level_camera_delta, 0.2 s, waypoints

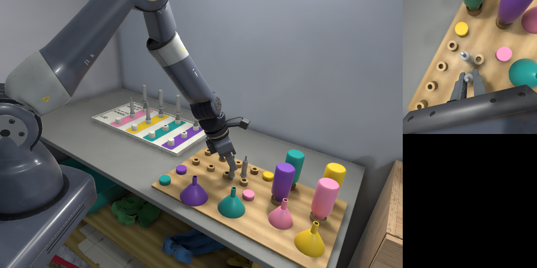R 120 497 728, 42 90 7, 16 0 -99, 15. Base. Camera 1326, 2 47 88, 100 -4 0

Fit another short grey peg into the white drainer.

R499488501500500499485 B501500500
